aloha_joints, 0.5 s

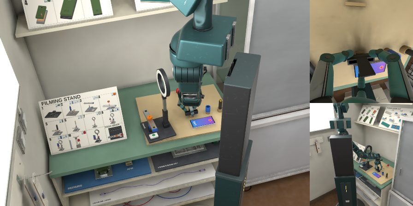R joints 76 28 51 30 -70 91, 214 -451 55, -18 -11 -98, -98 -4 18, 46, tips 0 -32 152, 27 15 152, -27 16 152. Torso joints 830. Base. Camera -242 1002 1375, 33 -70 -64, -93 -37 -7
[1.331, 0.487, 0.889, 0.522, -1.223, 1.584, 0.31, 0.000, -0.032, 0.152, 0.027, 0.015, 0.152, -0.027, 0.016, 0.152, 0.830, 0.000, 0.000, 0.000]

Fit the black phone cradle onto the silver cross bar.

[1.331, 0.499, 0.835, 0.531, -1.185, 1.559, 0.30, 0.000, -0.030, 0.152, 0.025, 0.014, 0.152, -0.025, 0.014, 0.152, 0.830, 0.000, 0.000, 0.000]
